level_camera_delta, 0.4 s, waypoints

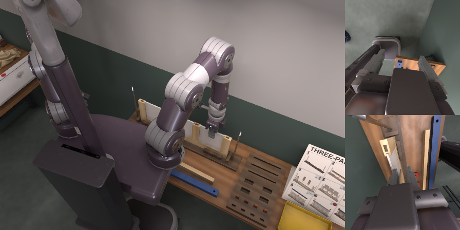R 170 1051 732, 0 100 1, -49 1 -87, 25. L -494 1073 891, 0 100 -1, 49 1 87, 94. Base. Camera 1276, -1 78 62, 100 2 0

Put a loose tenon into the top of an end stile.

R577532384499500500501 L501500500 B500500500
